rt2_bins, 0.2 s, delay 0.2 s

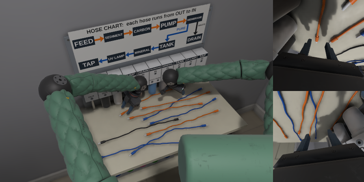R 783 -272 884, 24 -44 -87, 87 49 0, 60. L 783 69 828, -2 44 -90, -93 -34 -14, 47. Camera -41 217 1827, 68 -18 -71, -28 -96 -3

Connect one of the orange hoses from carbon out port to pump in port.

0 128 129 128 128 129 128 115 129 132 117 128 130 129 193
